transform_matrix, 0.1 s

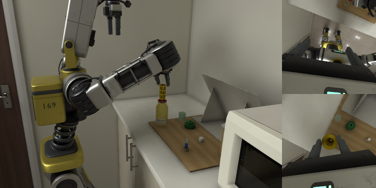R 481 12 1155, 37 23 -90, 52 -85 0, 47. L 256 113 1405, 0 0 -100, 0 -100 0, 110. Base. Camera -68 -926 1428, 39 87 -30, 91 -41 1
right matrix: 0.765 0.524 0.374 0.481 0.472 -0.852 0.228 0.012 0.438 0.002 -0.899 1.155; gripper: 0.047
left matrix: 1.000 0.002 0.001 0.256 0.002 -1.000 -0.003 0.113 0.001 0.003 -1.000 1.405; gripper: 0.110
base: 0.000 0.000 0.000

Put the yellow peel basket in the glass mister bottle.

right matrix: 0.765 0.524 0.373 0.481 0.472 -0.852 0.228 0.012 0.438 0.001 -0.899 1.148; gripper: 0.043
left matrix: 1.000 0.002 0.001 0.256 0.002 -1.000 -0.003 0.112 0.001 0.003 -1.000 1.405
